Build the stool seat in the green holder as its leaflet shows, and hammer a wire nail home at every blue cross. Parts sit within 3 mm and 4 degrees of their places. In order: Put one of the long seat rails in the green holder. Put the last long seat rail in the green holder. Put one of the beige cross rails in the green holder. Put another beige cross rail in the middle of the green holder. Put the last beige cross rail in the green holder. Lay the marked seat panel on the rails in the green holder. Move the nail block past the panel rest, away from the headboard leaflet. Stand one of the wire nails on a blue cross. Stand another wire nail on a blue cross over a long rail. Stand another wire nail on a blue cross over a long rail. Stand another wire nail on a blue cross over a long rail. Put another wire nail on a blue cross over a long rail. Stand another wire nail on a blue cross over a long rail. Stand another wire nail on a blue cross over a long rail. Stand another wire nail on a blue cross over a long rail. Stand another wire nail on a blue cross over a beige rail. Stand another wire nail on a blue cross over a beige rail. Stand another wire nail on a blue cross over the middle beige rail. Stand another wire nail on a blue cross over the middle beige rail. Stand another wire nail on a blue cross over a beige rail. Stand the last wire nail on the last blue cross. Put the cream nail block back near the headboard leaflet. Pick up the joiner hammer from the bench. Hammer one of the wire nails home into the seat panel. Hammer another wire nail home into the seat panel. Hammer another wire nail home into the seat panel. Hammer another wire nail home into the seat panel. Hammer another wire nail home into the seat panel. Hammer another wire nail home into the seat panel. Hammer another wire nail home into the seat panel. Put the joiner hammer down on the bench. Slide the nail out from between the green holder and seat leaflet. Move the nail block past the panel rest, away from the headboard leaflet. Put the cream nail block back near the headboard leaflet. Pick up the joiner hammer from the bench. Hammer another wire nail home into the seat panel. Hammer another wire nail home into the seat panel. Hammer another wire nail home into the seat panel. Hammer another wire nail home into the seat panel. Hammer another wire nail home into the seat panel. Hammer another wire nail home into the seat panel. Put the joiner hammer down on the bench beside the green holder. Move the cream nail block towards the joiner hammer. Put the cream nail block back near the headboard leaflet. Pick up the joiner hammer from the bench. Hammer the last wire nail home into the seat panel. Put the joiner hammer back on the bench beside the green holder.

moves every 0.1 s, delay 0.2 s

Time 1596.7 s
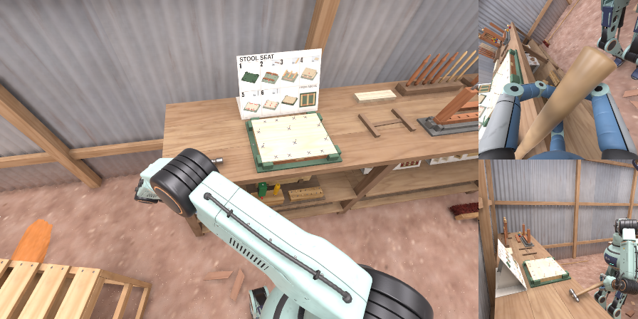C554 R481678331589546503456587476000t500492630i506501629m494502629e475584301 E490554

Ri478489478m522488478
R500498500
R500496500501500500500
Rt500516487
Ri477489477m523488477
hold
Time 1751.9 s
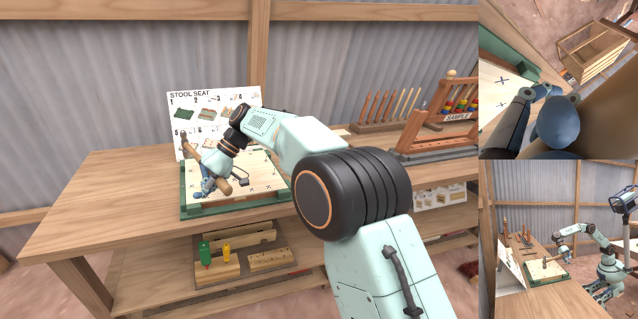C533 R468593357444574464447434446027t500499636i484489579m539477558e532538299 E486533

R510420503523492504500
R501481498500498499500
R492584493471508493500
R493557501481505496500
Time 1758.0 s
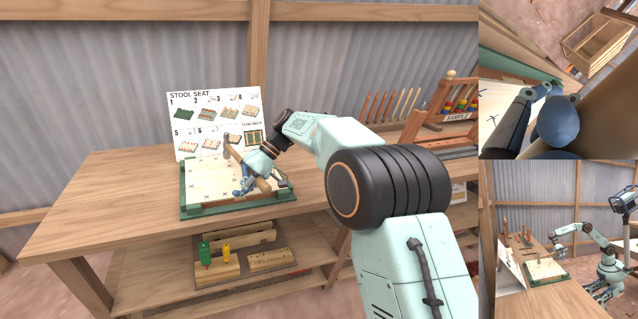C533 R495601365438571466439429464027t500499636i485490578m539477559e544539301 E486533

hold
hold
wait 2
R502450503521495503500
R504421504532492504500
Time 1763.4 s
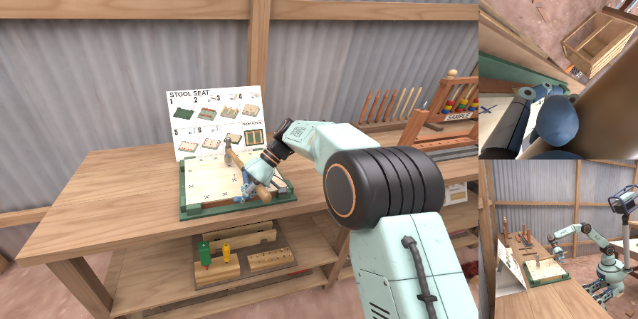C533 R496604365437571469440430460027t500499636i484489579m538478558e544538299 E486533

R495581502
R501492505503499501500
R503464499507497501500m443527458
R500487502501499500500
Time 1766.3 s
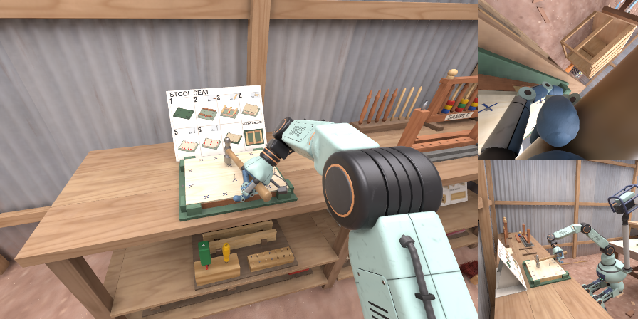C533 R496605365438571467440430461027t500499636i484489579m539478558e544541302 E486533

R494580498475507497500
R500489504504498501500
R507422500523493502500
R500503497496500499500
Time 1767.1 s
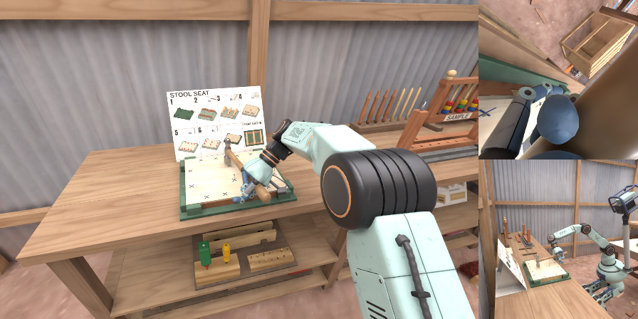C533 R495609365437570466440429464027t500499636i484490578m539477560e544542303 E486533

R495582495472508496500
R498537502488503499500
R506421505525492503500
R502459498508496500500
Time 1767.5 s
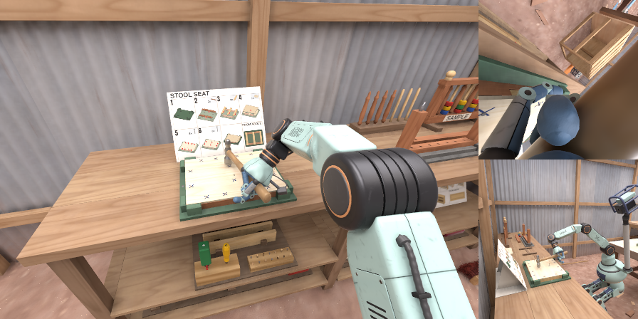C533 R495610365437570466439428465027t500499636i484490578m539477561e543542303 E486533

R495570495475507497500
R496555500482505498500
R505434505522493503500
R504442498514494501500
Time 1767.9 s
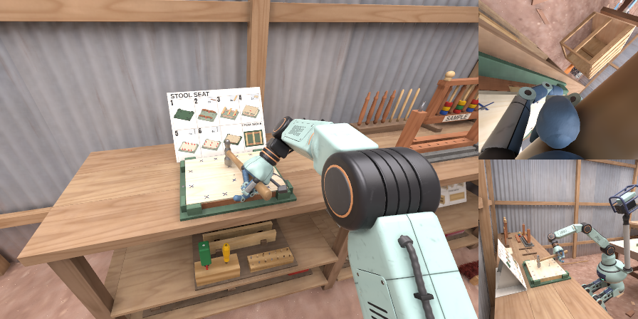C533 R495606366438570465439429465027t500499636i484489579m539478559e543541304 E486533

R497551495481505497500
R495570500477506498500
R503460504513496502500
R506430498520493501500m443528458
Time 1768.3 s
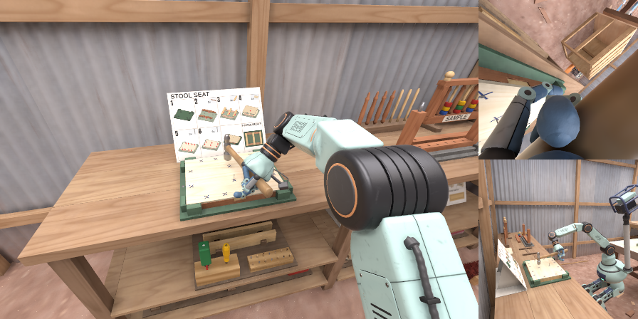C533 R495609365438570464439428466027t500499636i484490578m539477560e544540302 E486533

R498526495490503498500
R494579498475507497500
R501488504504498501500
R507422500523493502500
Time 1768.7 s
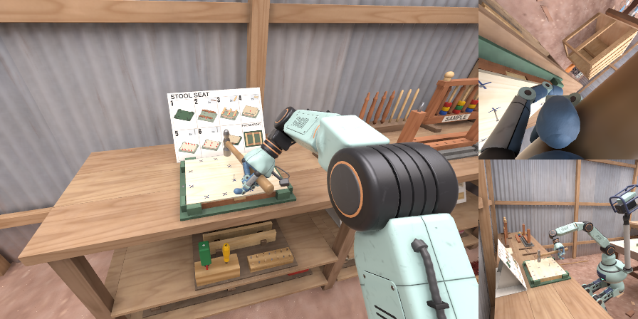C533 R495607365438571465439429465027t500499636i485489578m539477559e544538301 E486533

R499501497497500499500
R495583497473508497500
R499511504496501500500
R508418502525492502500i529523443
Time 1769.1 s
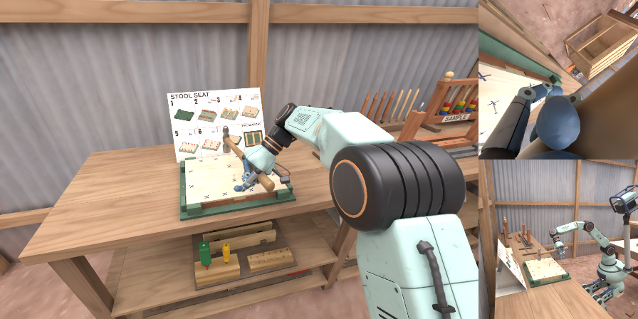C533 R495604366439571466440430462027t500499636i484489579m539477558e544537300 E486533

R501480497502498500500
R494581495473508497500
R497537502488503499500
R506421505525493502500
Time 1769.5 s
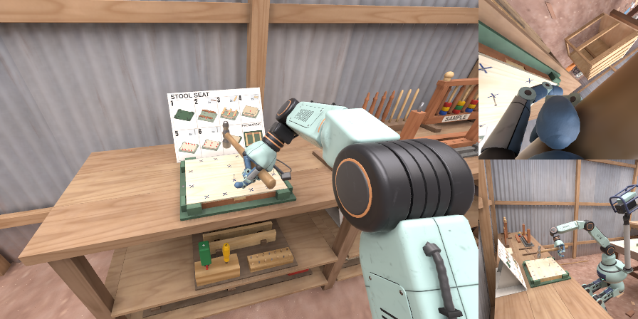C532 R496601366438572468440431459027t500500636i484489579m539477558e544536300 E486533

R502460498508496500500
R495572494475506497500
R496556501482504498500
R505436505520494503500
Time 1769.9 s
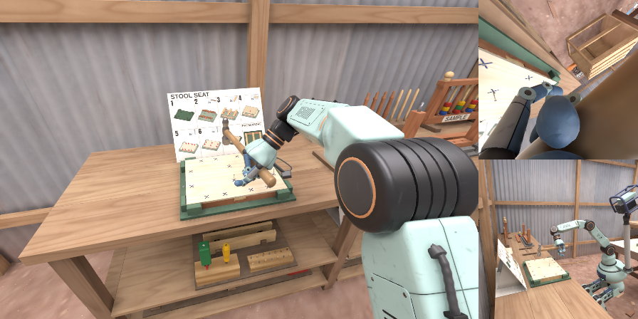C532 R496592367438574474442435451027t500500636i484489579m539477559e544535299 E486533

R504443498513495501500
R497552494481505497500
R494585499473507497500
R500498505501499501500
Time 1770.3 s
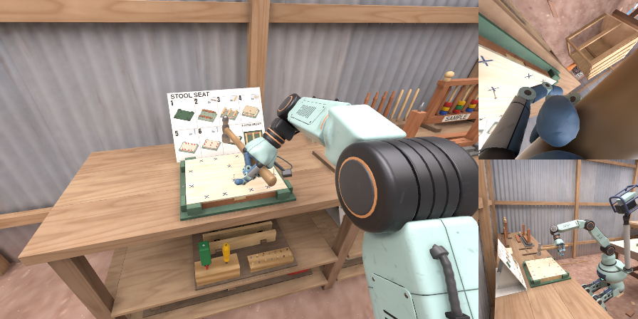C532 R496596367438573472441433454027t500500636i484489578m539477559e544534299 E486533

R504456501509496501500
R501477503502498500500
R500506501496501499500
R499511499
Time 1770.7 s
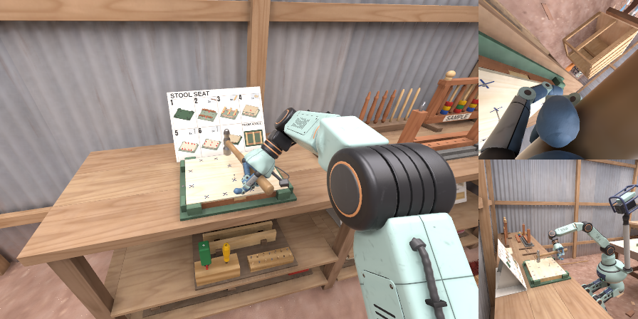C533 R496600367438572469441431457027t500499636i485489578m539477559e544539301 E486533

R499504499499501500500
R500500500
hold
hold
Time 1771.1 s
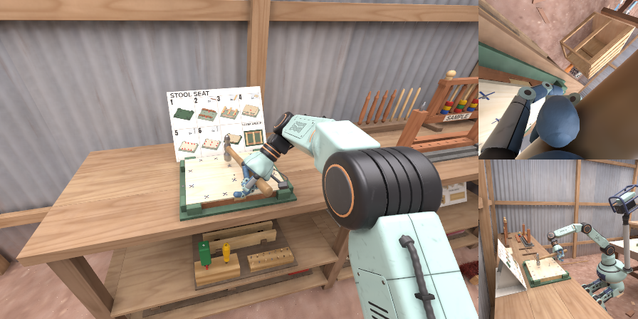C533 R495604366438570465440429463027t500499636i485489579m539477559e544541303 E486533

hold
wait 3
R499460500514499501500
R497439500520499501500
R493511494497505499500
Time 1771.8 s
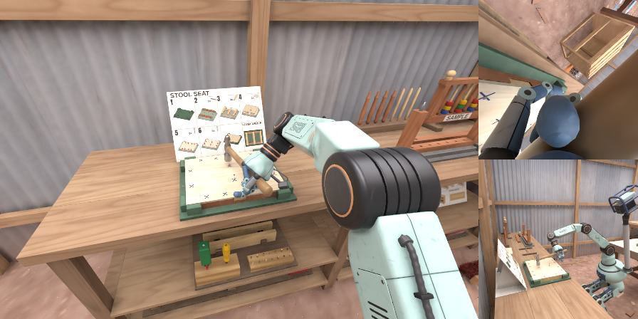C533 R495602366438571466440429463027t500499636i485489579m539477559e544541303 E486533

R488596493471511498500
R496538501490504499500
R509424504525493501500
R503463499506496500500
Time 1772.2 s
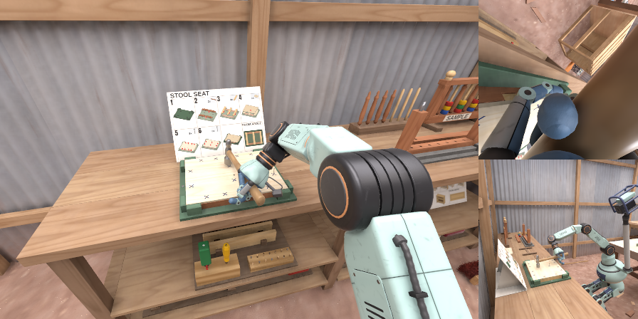C533 R492611365436569467437428471027t500499636i485490578m540477562e543542303 E486533

R493571494474507498500
R494556499481504499500
R506435506521493502500
R505445498511494500500
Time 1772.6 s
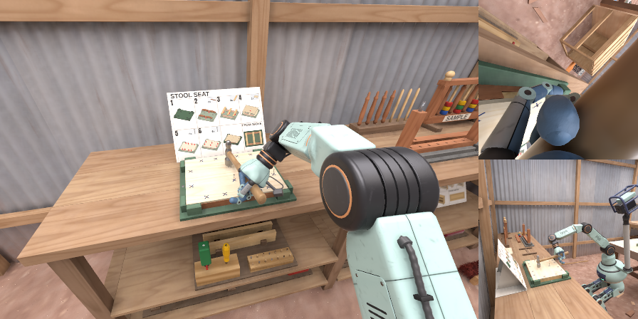C533 R492611365436569467437428472027t500499636i485490578m539477563e543541302 E486533

R495551494480505498500
R493569499477506499500
R504458506513495501500
R508433499516493500500
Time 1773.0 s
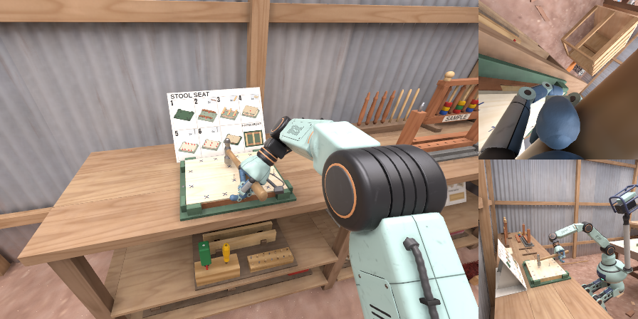C533 R492610365436569467437428471027t500499636i485490577m539477561e543539301 E486533

R497526495487503499500i529523442
R492578497474507498500
R501485504505498501500
R510425500520492500500
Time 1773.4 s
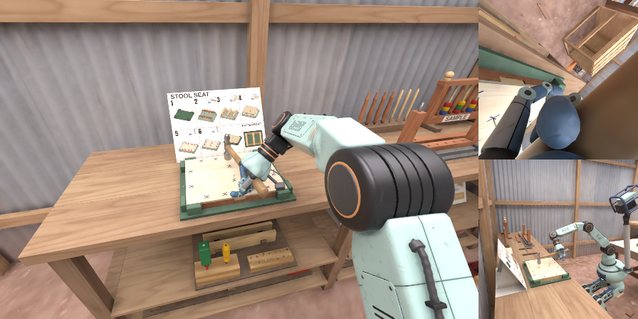C533 R492608365437570466437428471027t500499636i485490578m539477560e543538301 E486533

R499502497494500499500
R492582495471508498500
R498511503495501500500
R510420502523492501500
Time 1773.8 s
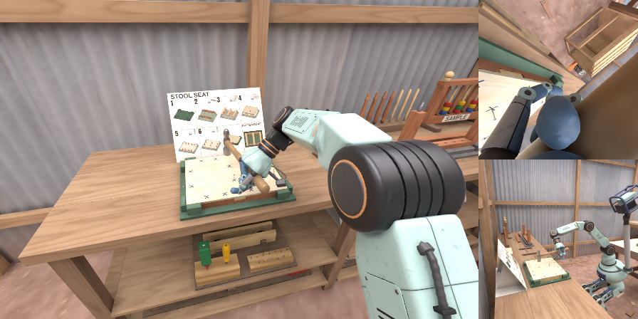C533 R492606365437571467437429468027t500499636i485490578m539477559e543536300 E486533

R501481498500498500500
R493581495471508498500
R496535502488503499500
R509421504524493501500i529522443
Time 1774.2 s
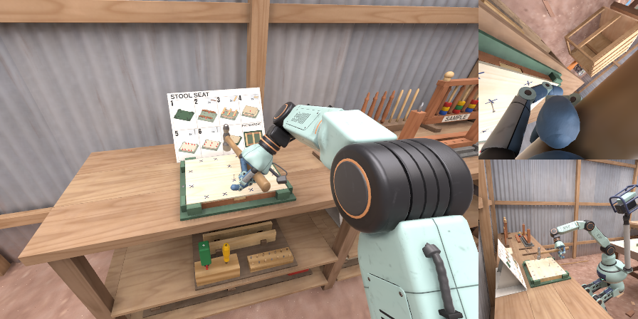C532 R493596367437573474439433458027t500500636i484490578m539477559e543535300 E486533

R503461498506496500500
R494570494474507498500
R494555500481505499500i529523442
R506434506521493502500
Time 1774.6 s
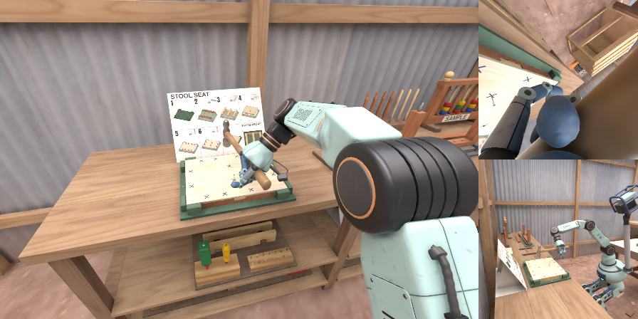C532 R494594367437574475439434457027t500500636i485490578m539477559e543534298 E486533

R505445499512494500500
R495551494480505498500
R493568498477506499500
R504458505513495501500
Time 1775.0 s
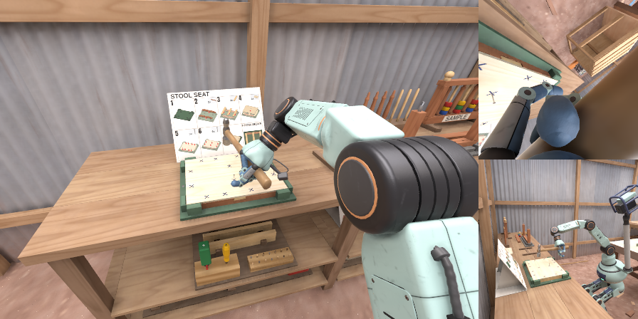C532 R493597367437573473438432460027t500500636i485490578m539477559e543534298 E486533

R508432500517493500500
R498525496489503499500
R493577497474507498500
R501486504504498501500
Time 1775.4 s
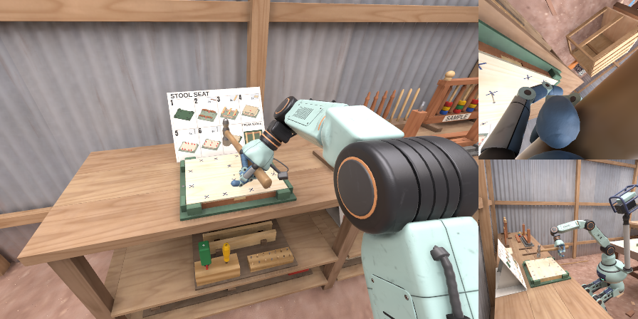C533 R494593367437574475440434456027t500499636i485490578m539477559e544534297 E486533

R509424500521492500500
R499502497494500499500
R492582495472508498500
R499510503496501500500
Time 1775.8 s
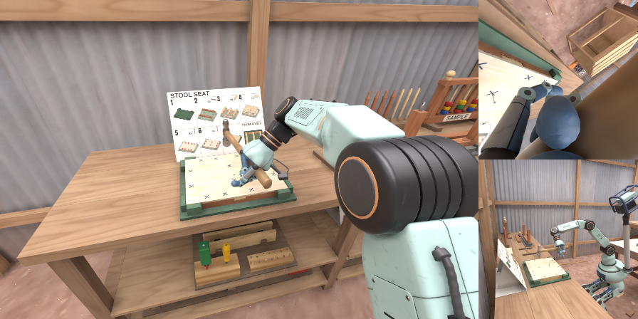C533 R494593367437574475440434456027t500499636i484490578m539477559e544534297 E486533

R510419502524492501500
R501480499500498500500
R492580494471508498500
R496535501488503499500
